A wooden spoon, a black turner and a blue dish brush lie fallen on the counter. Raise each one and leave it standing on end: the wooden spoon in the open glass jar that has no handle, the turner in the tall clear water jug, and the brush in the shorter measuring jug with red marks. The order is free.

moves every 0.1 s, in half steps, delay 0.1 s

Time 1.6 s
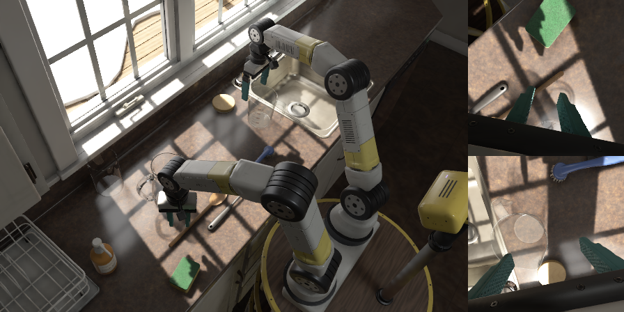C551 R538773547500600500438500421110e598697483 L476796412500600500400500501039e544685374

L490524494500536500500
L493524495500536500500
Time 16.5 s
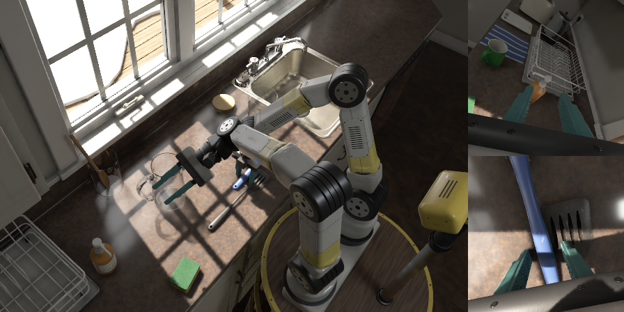C551 R532821478500600500579500438051e595692471 L465748408426549454434463565043e560680372

R502498499500500500463
hold
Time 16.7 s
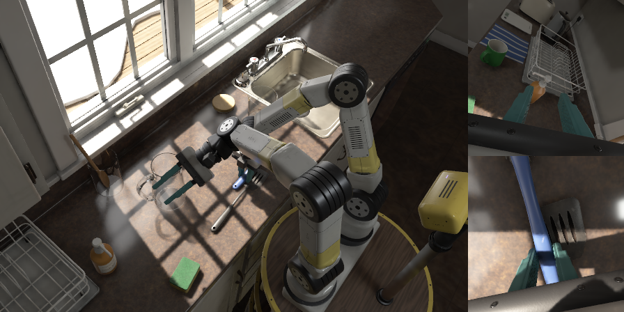C551 R532821478500600500579500438024e595692471 L465748408426549454434463565043e560680372

hold
R502488499
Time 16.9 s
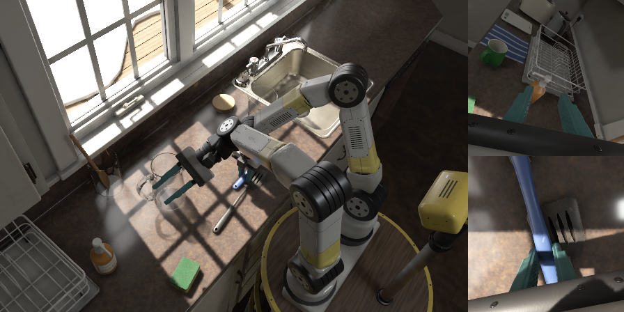C551 R532821478500600500579499438024e595692471 L465748408426549454434463565043e560680372

R502466499499500503500
R498436501497502506500
